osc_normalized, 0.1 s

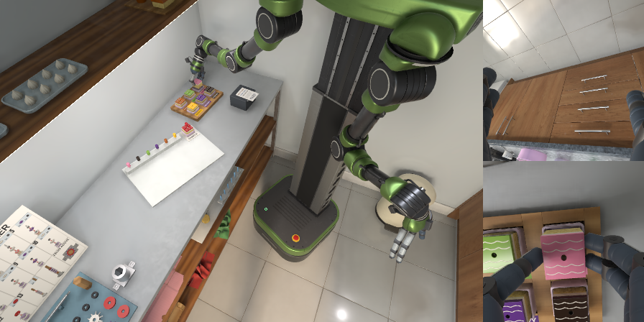R 102 -829 81, 6 -19 -98, -95 -30 0, 38, tips 0 -27 145, 12 28 146, -12 27 146. L 174 520 214, 21 37 -90, -97 16 -16, 126, tips 0 75 145, 12 -74 147, -12 -74 147. Base. Camera 773 397 1119, -37 -46 -81, -75 66 -3

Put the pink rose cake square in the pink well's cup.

[0.000, 0.000, -0.011, 0.000, 0.000, 0.000, 0.63, 0.000, 0.000, 0.000, 0.000, 0.000, 0.000, 0.000, 0.000, 0.000, 0.000, 0.000, 0.000, 0.000, 0.000, 0.000, -1.00, 0.000, 0.000, 0.000, 0.000, 0.000, 0.000, 0.000, 0.000, 0.000, 0.000, 0.000, 0.000]
